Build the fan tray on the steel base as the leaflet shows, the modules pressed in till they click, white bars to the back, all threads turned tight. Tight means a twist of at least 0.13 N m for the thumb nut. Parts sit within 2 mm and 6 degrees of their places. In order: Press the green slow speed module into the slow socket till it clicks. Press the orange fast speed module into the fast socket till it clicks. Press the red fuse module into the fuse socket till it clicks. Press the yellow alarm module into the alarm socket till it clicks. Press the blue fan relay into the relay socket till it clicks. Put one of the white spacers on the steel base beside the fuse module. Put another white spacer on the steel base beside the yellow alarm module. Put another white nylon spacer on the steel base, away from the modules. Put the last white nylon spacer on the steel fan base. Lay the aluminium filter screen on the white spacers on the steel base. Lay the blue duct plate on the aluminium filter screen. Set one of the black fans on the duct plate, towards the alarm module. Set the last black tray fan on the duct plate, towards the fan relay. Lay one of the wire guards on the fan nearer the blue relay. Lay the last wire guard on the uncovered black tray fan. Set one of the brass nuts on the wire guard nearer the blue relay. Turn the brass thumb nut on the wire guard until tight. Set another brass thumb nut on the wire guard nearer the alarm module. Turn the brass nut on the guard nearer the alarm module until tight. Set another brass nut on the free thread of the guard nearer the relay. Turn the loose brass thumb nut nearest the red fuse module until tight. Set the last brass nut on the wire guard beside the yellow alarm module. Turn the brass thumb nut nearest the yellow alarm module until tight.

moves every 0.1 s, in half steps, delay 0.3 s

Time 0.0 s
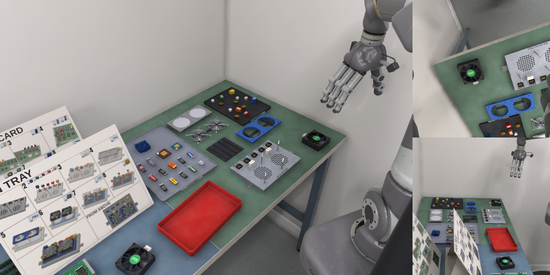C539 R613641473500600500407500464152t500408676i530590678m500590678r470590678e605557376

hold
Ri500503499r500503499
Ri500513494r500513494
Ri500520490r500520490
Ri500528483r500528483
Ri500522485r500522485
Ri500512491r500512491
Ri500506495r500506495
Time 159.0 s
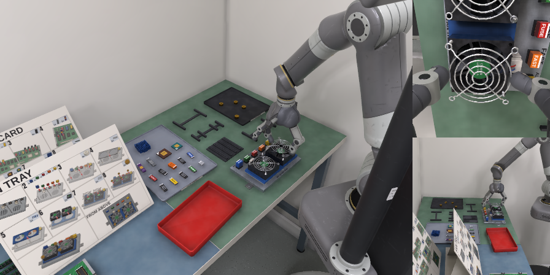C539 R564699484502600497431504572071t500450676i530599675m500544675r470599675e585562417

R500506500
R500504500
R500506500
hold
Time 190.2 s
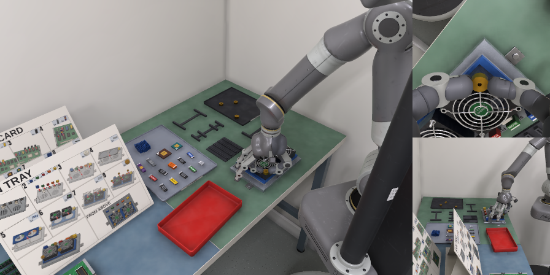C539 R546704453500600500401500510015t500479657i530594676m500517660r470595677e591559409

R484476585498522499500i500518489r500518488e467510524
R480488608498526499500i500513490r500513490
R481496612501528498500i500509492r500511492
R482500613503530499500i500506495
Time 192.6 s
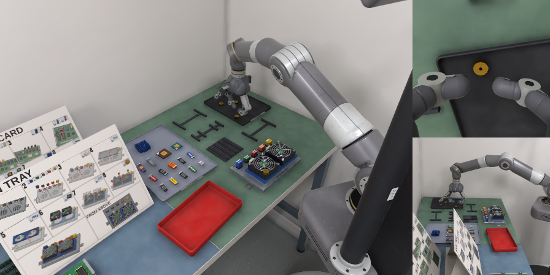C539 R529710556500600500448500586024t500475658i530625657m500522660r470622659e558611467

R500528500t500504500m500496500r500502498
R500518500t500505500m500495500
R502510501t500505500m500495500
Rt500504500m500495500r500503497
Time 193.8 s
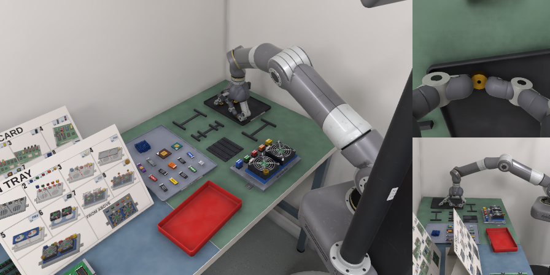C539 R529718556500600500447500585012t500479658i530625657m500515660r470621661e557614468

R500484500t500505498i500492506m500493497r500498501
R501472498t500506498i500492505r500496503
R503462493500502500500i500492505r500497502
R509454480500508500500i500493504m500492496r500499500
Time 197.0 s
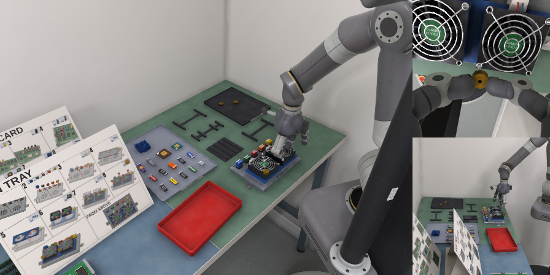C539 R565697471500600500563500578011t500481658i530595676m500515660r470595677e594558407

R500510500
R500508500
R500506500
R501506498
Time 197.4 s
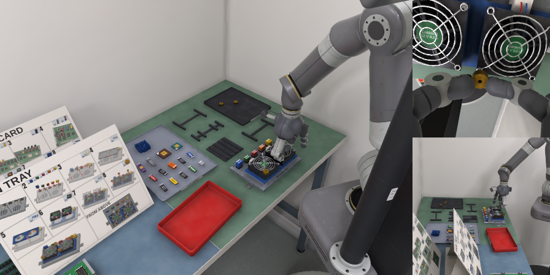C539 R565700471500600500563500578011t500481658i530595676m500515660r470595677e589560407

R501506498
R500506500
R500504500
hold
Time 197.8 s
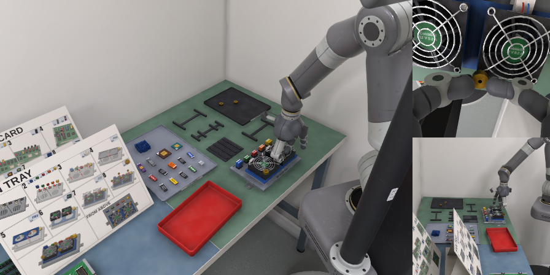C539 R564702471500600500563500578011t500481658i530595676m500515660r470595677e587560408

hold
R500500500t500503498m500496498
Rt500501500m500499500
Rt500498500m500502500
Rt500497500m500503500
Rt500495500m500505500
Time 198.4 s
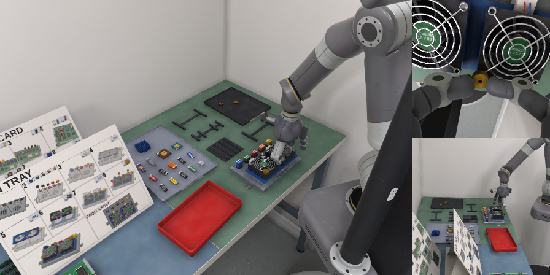C539 R564703471500600500563500578011t500481658i530595676m500515660r470595677e586560408

R503500499i500511494m500505500r500511494
R511506492i500517491r500517491
R519510489t500499500i500517490r500517490
R518508500i500515490r500516489
R511502514i500513490r500511491
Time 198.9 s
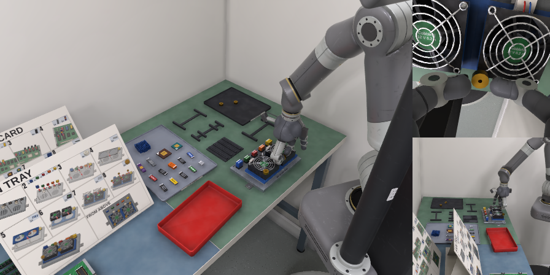C539 R565703470500600500563500578020t500477658i530600673m500520660r470600674e586560408

R492500523r500510492
R478500527i500507495r500507494
R485500542t500503499i500504497
R499502548t500505498
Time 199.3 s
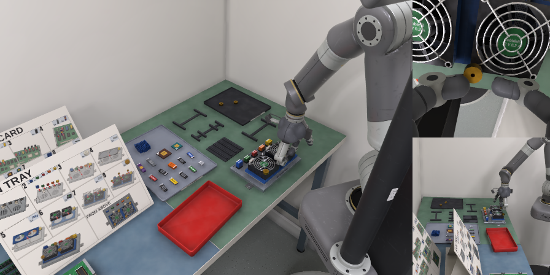C539 R568704471500600500563500578023t500474659i530619661m500521660r470619662e587560409

R490502522t500508497
R474502485t500510497
R474500461t500507498
R492500456t500501500
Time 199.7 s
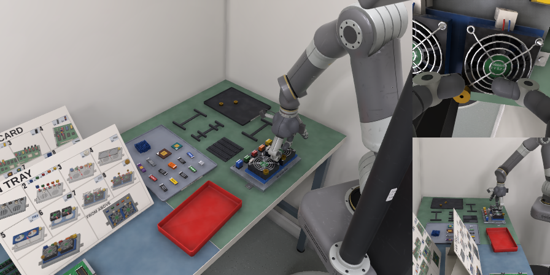C539 R564704478500600500563500578026t500472659i530624657m500521660r470624657e580562412

R512500464t500498501
R523498469
R514500460
R502500457m500494498
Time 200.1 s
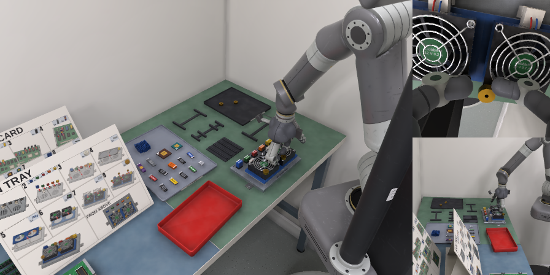C539 R561704471500600501563500578020t500479657i530624657m500522661r470625657e582562409

R515500483m500491497
R532500517m500489496
R526500539m500495498
R508500544m500500499
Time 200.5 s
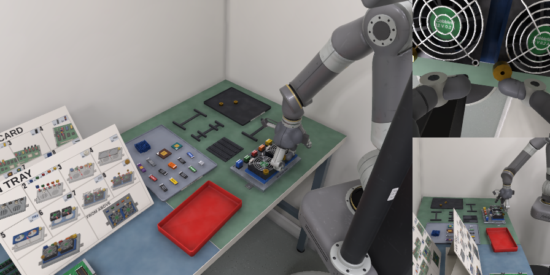C539 R564704463500600500563500578027t500477658i530624657m500527662r470625657e590559406

R486500535m500502501e454512514
R477500531e456512510
R486500544e463514518
R499502548t500505498
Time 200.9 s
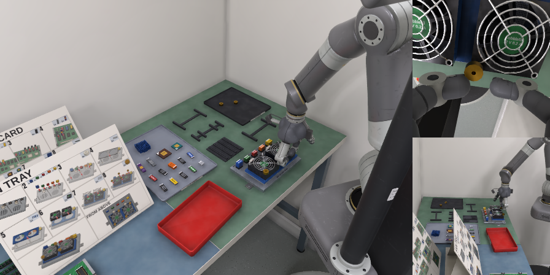C539 R568704470500600500563500578020t500476658i530624657m500519659r470625657e587560409

R489502519t500508497
R473502483t500509497
R474500461
R492500456t500501500
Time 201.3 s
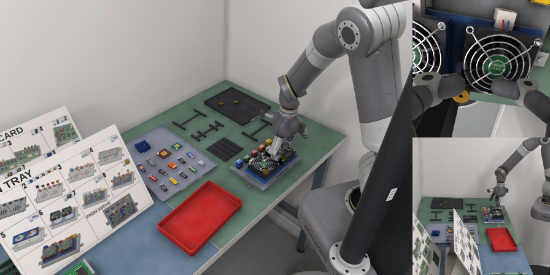C539 R564704479500600500563500578025t500472659i530624657m500521660r470625657e579563412

R514500465t500498501
R523500469
R515502458
R503500455m500495498
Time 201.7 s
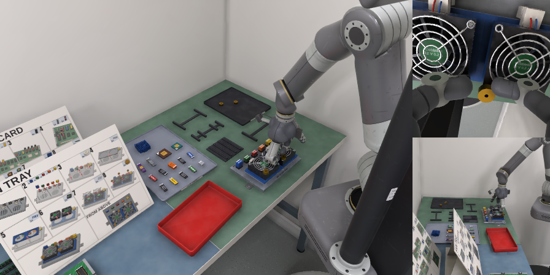C539 R561704471500600501563500578021t500478657i530624657m500522661r470625657e581562409

R513500482m500491497
R532500517m500490496
R528500540m500495498
R508500544m500499500
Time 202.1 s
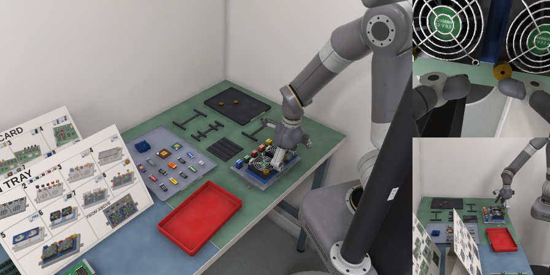C539 R564704464500600500563500578029t500477658i530624657m500528663r470625657e589559406

R486502535m500502501
R475500530
R487500542
R499502548t500505498
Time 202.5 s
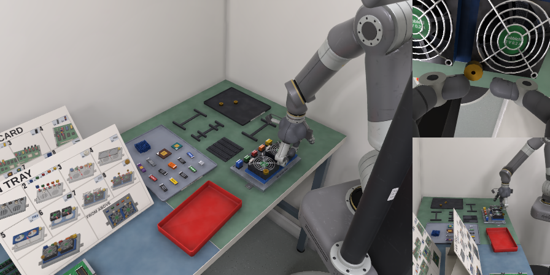C539 R568704470500600499563500578022t500475658i530624657m500519659r470625657e587560409

R488502521t500508497
R472502485t500509497
R474500461
R492500456t500501500
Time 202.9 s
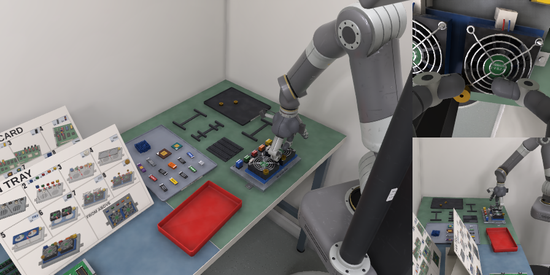C539 R564704478500600500563500578028t500470660i530624657m500521660r470625657e580563412

R515500463t500499501
R523500469t500498501
R514500460
R502500457m500495498
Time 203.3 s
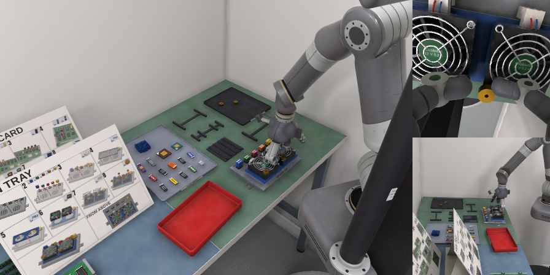C539 R560704472500600500563500578020t500478657i530624657m500521660r470625657e581562409

R516502481m500491497
R531500514m500489496
R526500539e475506510
R508500544m500499500
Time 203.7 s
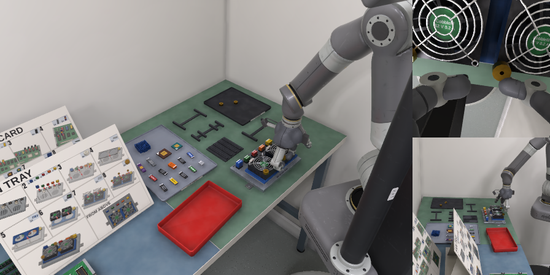C539 R564704464500600500563500578029t500477658i530624657m500529662r470625657e589559406

R486500535m500502501
R477500531
R487500542
R500502547t500505498
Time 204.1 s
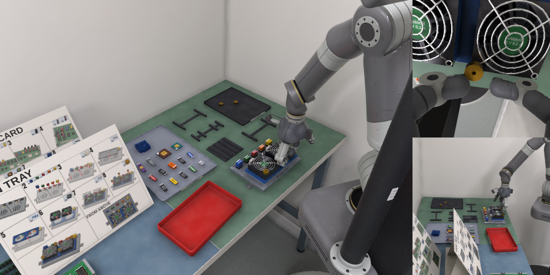C539 R568704471500600500563500578021t500475659i530624657m500519659r470625657e586560408

R488502521t500508497
R472502485t500509496
R474500461t500506498
R492500456t500501500
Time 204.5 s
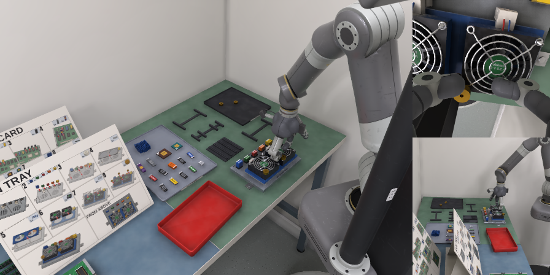C539 R564704478500600500563500578026t500472659i530624657m500521660r470625657e579563412

R515500463t500499501
R525500470t500498501
R514500460
R501500456m500495499
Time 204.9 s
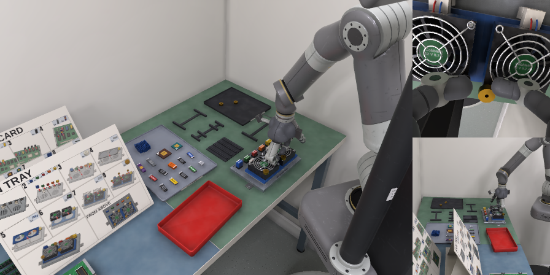C539 R561704471500600501563500578021t500478657i530624657m500522660r470625657e580562409

R516502481m500491498
R532502513m500489497
R526500519m500495498
Rm500500499
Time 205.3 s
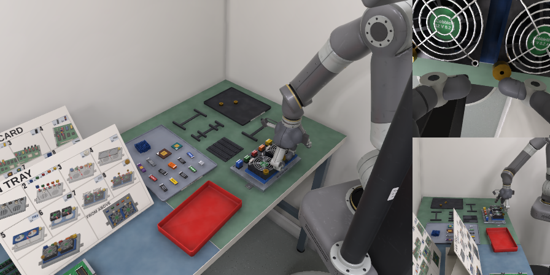C539 R564704463500600500563500578026t500477658i530624657m500527662r470625657e589559406

Rm500502500
Rm500502501
R501500503
R500500520
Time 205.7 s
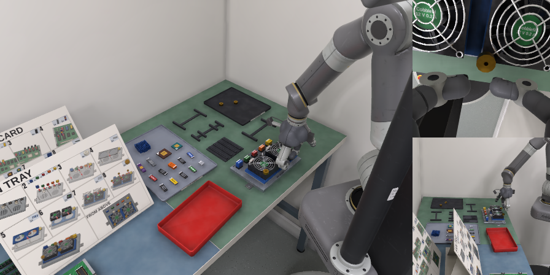C539 R568704466500600500563500578019t500476658i530624657m500519659r470625657e590559407

R496500536
R486500535
R477500531
R487500542
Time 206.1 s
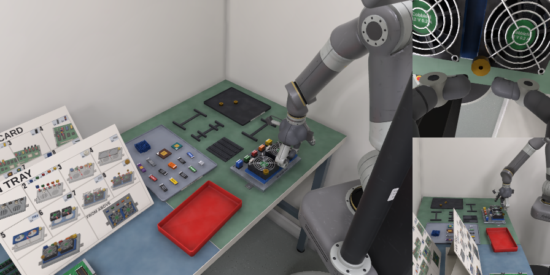C539 R568704469500600500563500578021t500477658i530624657m500521660r470625657e588560407

R500502547t500504499
R489502524t500508498e473510505
R473504487t500510497
R474500461t500506498
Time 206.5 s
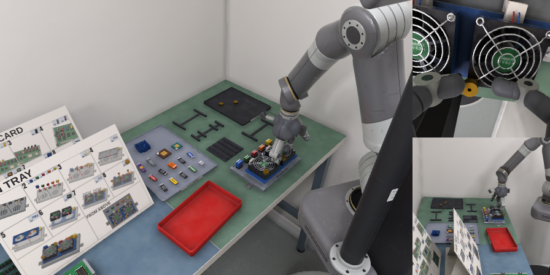C539 R564704476500600500563500578029t500469660i530624657m500521660r470625657e581562411

R493500455t500501500
R515500463t500499500
R523500469
R514502460
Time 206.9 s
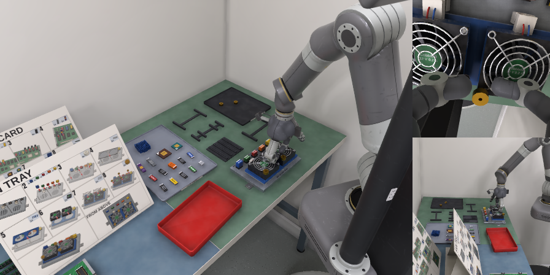C539 R560704474500600500563500578020t500478658i530624657m500521660r470625657e578563409

R503502455t500499500m500495498
R514502480m500490497
R531500514m500489496
R529500538m500495498
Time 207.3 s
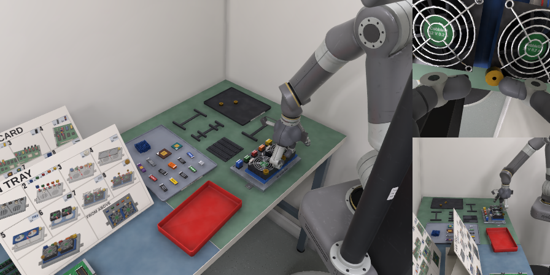C539 R564704467500600501563500578029t500477658i530624657m500529662r470625657e586560406

R508500544m500500501
R485500537m500502501
R477500531
R487502542
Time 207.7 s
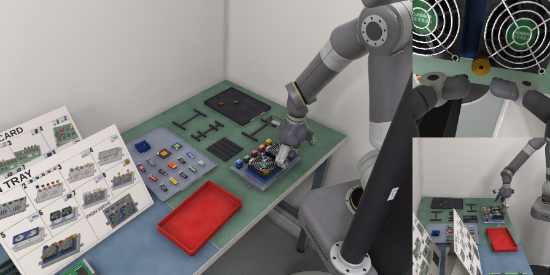C539 R569704469500600500563500578019t500476658i530624657m500519659r470625657e588560407

R500502547t500504499m500501500
R487502523t500508498
R472504489t500511497
R476500462t500506498
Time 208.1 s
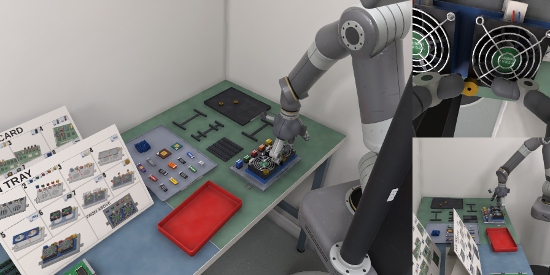C539 R565704474500600499563501578028t500470659i530624657m500521660r470625657e580562410

R493500455t500501500
R512500464t500499500
R523500469
R514500460m500497499
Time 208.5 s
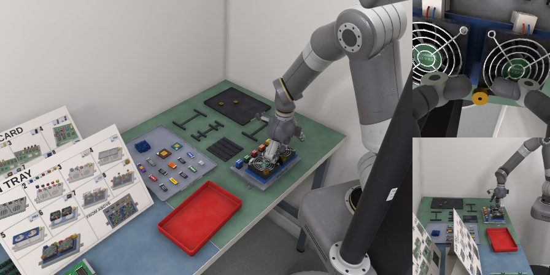C539 R560704473500600500563500578020t500478657i530624657m500521660r470625657e578563410

R503500455t500499500m500494499
R516502481m500490498
R530502512m500487496
R519500531m500494498
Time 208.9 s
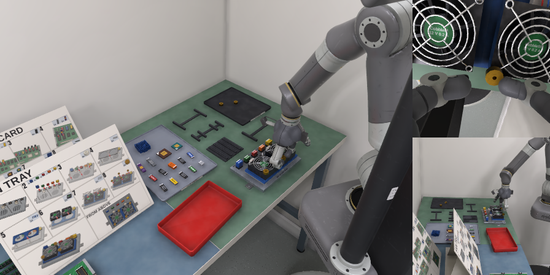C539 R564704466500600501563500578030t500477657i530624657m500530662r470625657e586560406

R496500531t500502501m500496500e461510508
R483504523m500496501
R480504515t500504500m500496501
R492502507t500505499m500499500
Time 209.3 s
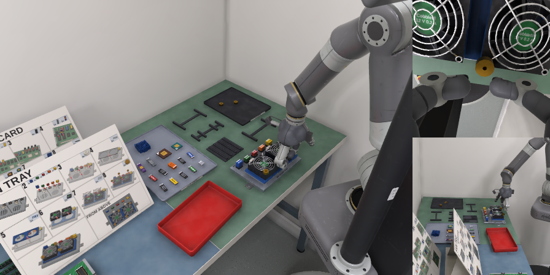C539 R568704467500600500563500578019t500476657i530624657m500519659r470625657e588559407

R496502503t500501500m500500499
R497502501t500507496i500497503m500488494r500497503
Rt500514491i500493506m500476485r500493506
Rt500520487i500493506m500468478r500493506
